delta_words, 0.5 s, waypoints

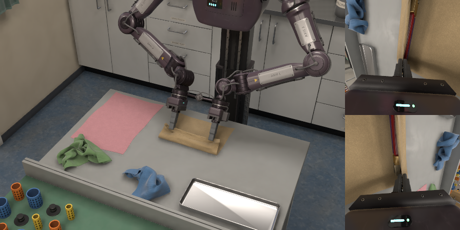R -17 1183 1421, -24 81 -53, -34 -58 -74, 2. L 142 1182 1348, -24 81 -53, 34 59 73, 2. Base. Camera 2069, -1 62 78, 100 1 0

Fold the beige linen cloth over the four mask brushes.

R right 0 tipaway 0 close 2 L right 1 down 2 tipaway 0 open 1 B500500500
